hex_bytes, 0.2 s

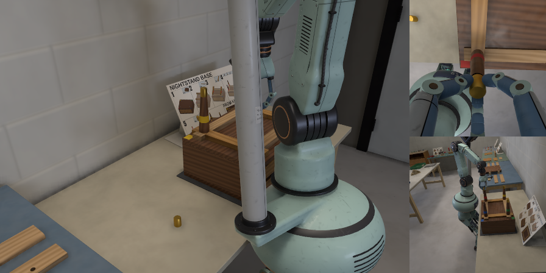R 155 414 996, 0 100 0, 92 0 39, 17, tips 0 -16 146, 14 8 146, -16 9 146. Base. Camera 752, -1 47 88, 100 1 0

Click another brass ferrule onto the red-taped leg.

803804864800800800E92800800800800800800800800800800800800
